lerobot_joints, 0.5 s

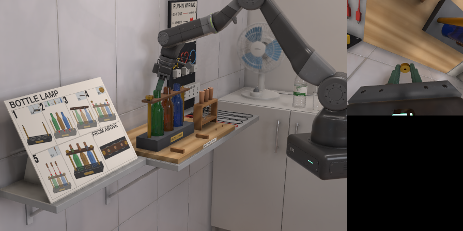R joints 37 51 58 8 56 -27, 580 -443 148, 27 -7 -96, 23 97 0, 26. Torso joints 470. Camera 1041 1489 586, -26 -93 -26, -97 26 2
{"j1.pos": 37.1, "j2.pos": 51.1, "j3.pos": 58.5, "j4.pos": 7.8, "j5.pos": 55.5, "j6.pos": -27.4, "grip.pos": 24, "t1.pos": 470.0}

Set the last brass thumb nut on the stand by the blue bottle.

{"j1.pos": 38.8, "j2.pos": 46.2, "j3.pos": 49.0, "j4.pos": 14.3, "j5.pos": 76.6, "j6.pos": -61.7, "grip.pos": 0, "t1.pos": 470.0}
